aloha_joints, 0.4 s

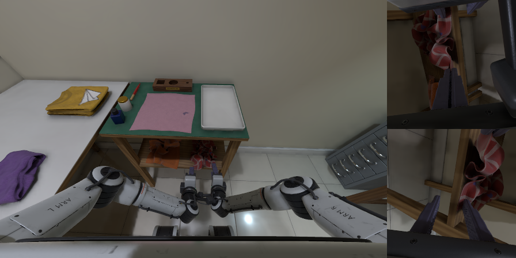R joints 39 13 -122 64 -23 -67 46, 469 -121 407, 84 -4 -54, 54 -2 84, 49. L joints 44 4 -123 74 -14 -77 36, 443 10 463, 84 -3 -55, -55 2 -84, 2. Torso joints 204. Base. Head 0 50. Camera 147 0 1169, 64 0 -77, 0 -100 0
[0.767, 0.073, -2.153, 1.297, -0.252, -1.340, 0.626, 0.01, 0.684, 0.223, -2.132, 1.115, -0.400, -1.167, 0.795, 0.38, 0.204, 0.000, 0.000, 0.000, 0.000, 0.873]

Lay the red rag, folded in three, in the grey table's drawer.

[0.767, 0.073, -2.153, 1.297, -0.252, -1.340, 0.626, 0.00, 0.674, 0.227, -2.132, 1.124, -0.406, -1.174, 0.795, 0.38, 0.204, 0.000, 0.000, 0.000, 0.001, 0.873]
